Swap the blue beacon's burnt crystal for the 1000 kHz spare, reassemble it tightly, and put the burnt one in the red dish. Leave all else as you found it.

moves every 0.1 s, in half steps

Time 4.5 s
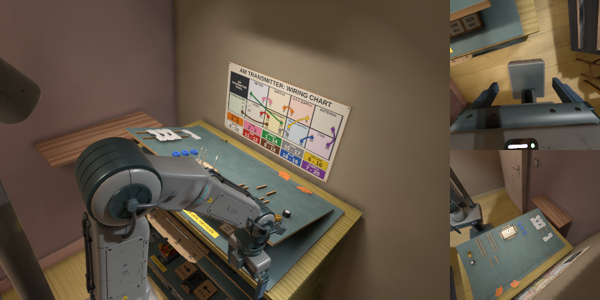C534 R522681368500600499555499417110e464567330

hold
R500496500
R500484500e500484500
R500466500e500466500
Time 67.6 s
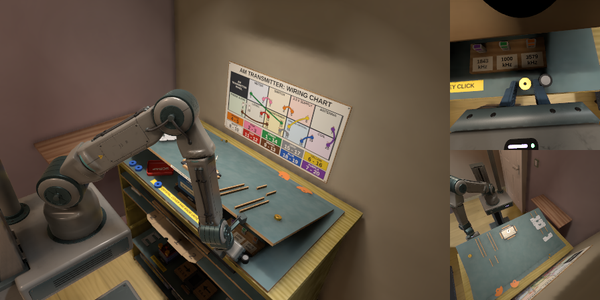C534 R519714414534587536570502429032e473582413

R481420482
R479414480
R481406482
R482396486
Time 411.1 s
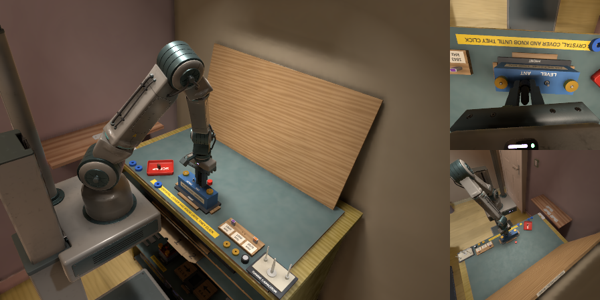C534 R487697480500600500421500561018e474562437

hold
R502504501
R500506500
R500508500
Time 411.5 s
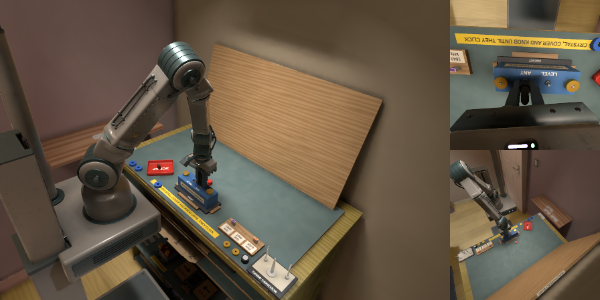C534 R487698480500600500421500561018e474563438

R500508500
R500508500
R500506500
R500504500
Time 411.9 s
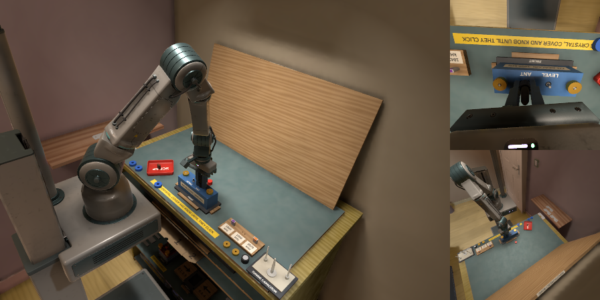C534 R487699480500600500421500561018e475564439

hold
hold
R500500500
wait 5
R500502500500546500500
R500502500500594500500
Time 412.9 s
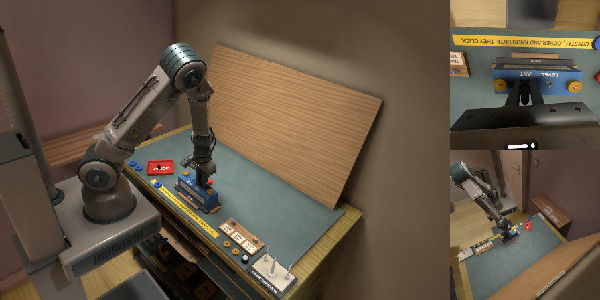C534 R487699480500600500428500569018e475563440

R500502500500618500500
R500502500502620500500
R500502500502620500500
R500502500502620500500
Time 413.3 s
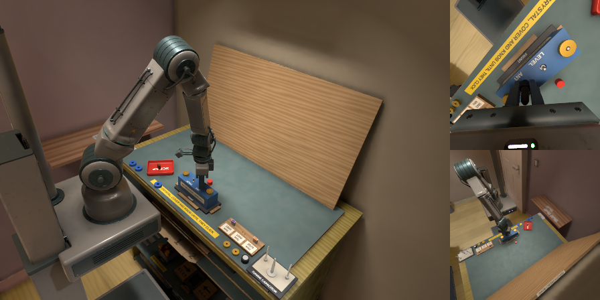C534 R487699480500600500503500600018e469561447

R500502500500620500500
R500502500502620500500
R500502500502620500500
R500502500502620500500
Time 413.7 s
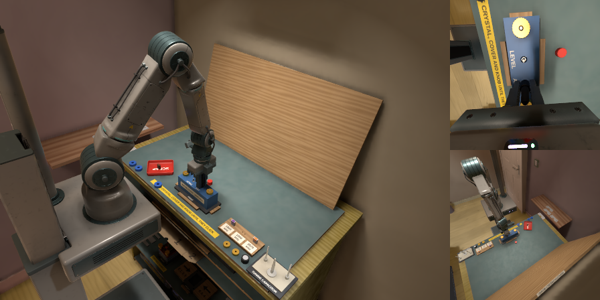C534 R487700480500600500577500564018e465560453

R500502500502620500500
R500502498502618500500
R500502498502618500500
R500502498502618500500
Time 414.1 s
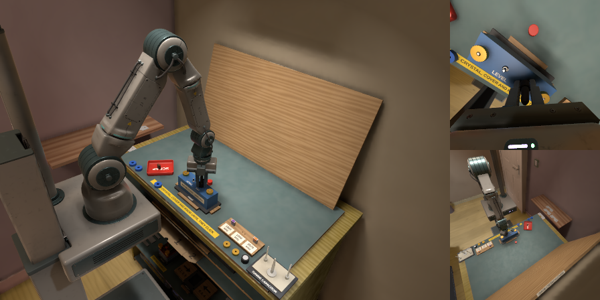C534 R487700480500600500599500486018e460559459

R500502498502620500500
R500502498502620500500
R498502499502620500500e475502535
R498502500502618501500
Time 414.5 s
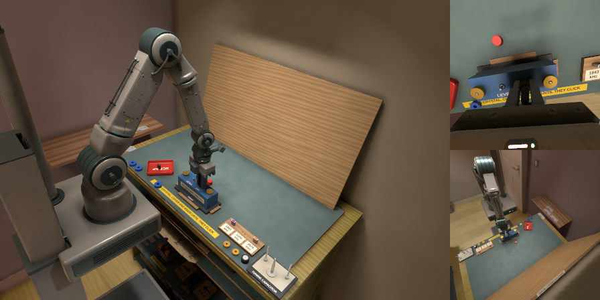C534 R487700480500600500555500416018e456559465

R498500500502618501500
R498500500502618501500
R498502500502620501500
R498502500502618501500
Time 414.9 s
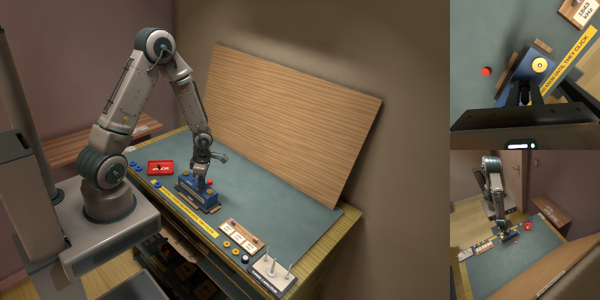C534 R487700480501600499474499404018e451561472

R498502500502618501500
R498502500502618501500
R498502500502618501500
R498502500504618501500
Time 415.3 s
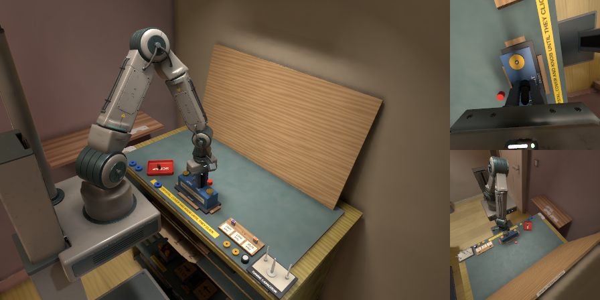C534 R487700480500600499411500455018e445563479

R498502500504620501500
R498502500502620501500e472520537
R498502500500618502500
R500502500500610502500
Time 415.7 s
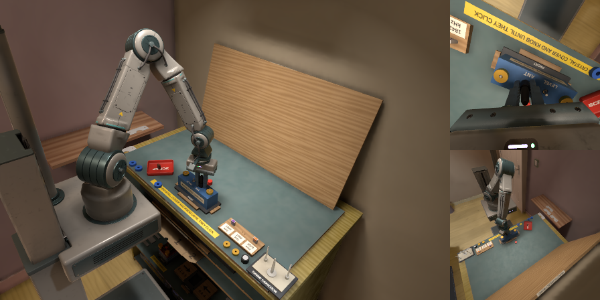C534 R487700479500600500407501537018e440566487

R500502500502572501500
hold
hold
R500502500500500500500
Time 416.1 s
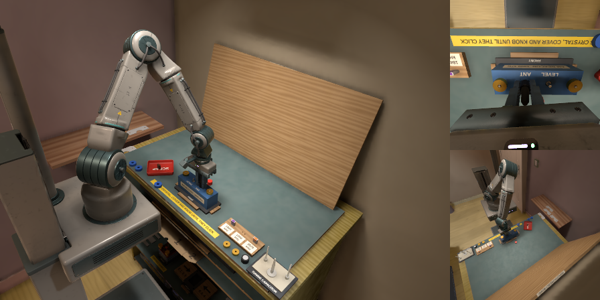C534 R487700479501600500424501565018e438568489

hold
hold
R500502500500498502510
hold
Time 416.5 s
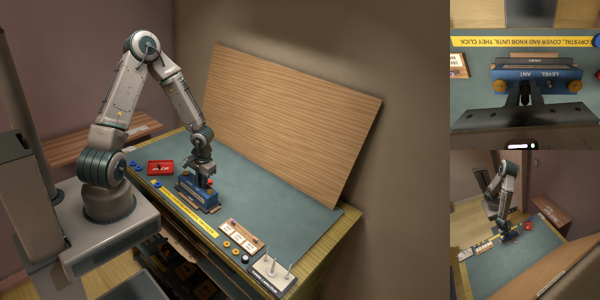C534 R487700479500600500424501565027e438568490

hold
hold
R498498500500492500500
R500498500500454500500
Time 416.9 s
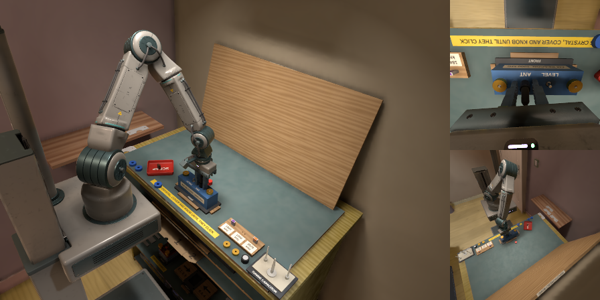C534 R487700480500600500423500563028e438568489

R500500500500410498500
R502500500500386498500
R500500500500382498500
R500500500500382500500
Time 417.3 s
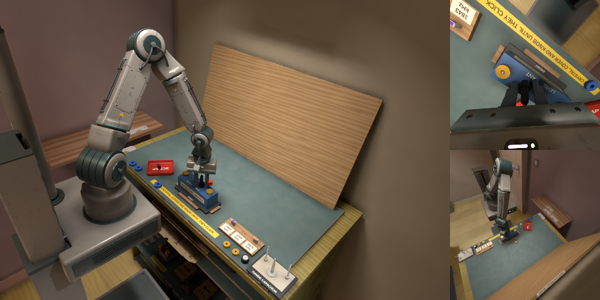C534 R487700480500600500400500497028e443564483

R500500500500382500500
R500498500500380500500
R500498500500380498500
R500500500500382498500
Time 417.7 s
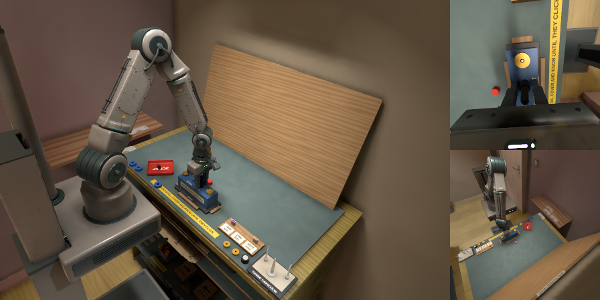C534 R487700480500600500436500423028e448561475

R500500500500382500500
R500500500500382500500
R500500500500382500500
R500500498500382498500
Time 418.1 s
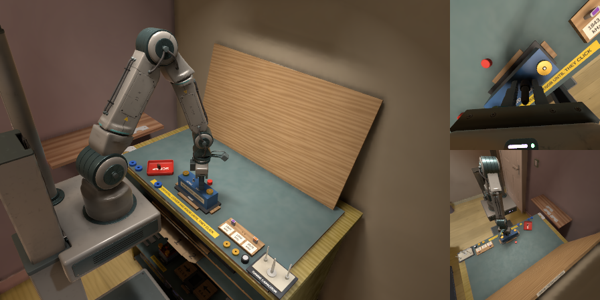C534 R487700480500600500515500401028e454560468

R500500500500382498500
R500500500500382498500
R500500500498382500500
R500500498498384500500
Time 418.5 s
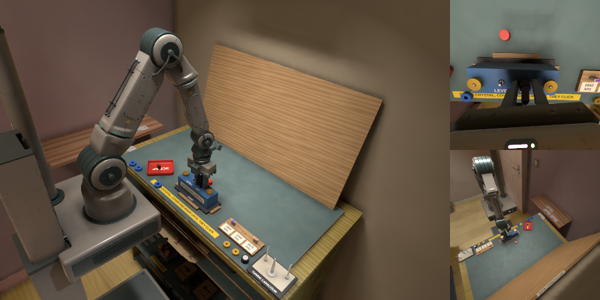C534 R487700480500600500584500446028e458559462

R500500500500384500500
R500500500500382498500
R502500500500382498500
R500500500498382500500
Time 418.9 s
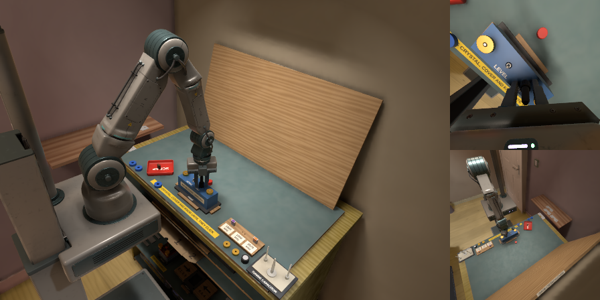C534 R487700480500600500596500526028e462559457

R500500500498382500500e519502477
R500500500500382500500
R500500498500382500500
R500500498500382500500
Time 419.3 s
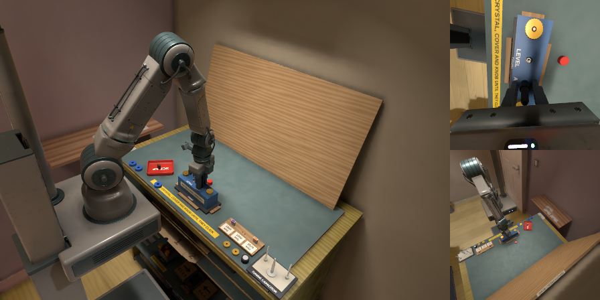C534 R487700480500600500544500590028e467560451

R500500500500382500500
R500500500500382498500
R500500500500382498500
R500500500498382500500
